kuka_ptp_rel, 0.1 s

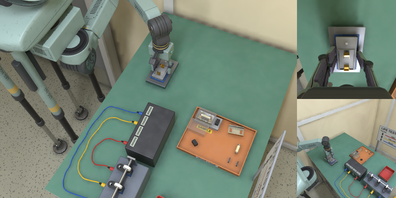R joints -96 101 69 132 67 98 52, 515 153 43, 0 0 -100, 100 -2 0, 53. Torso joints 577. Base. Camera 870 -547 1118, -27 43 -86, 90 43 -7

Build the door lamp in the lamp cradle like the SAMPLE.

GRIP(62.4)
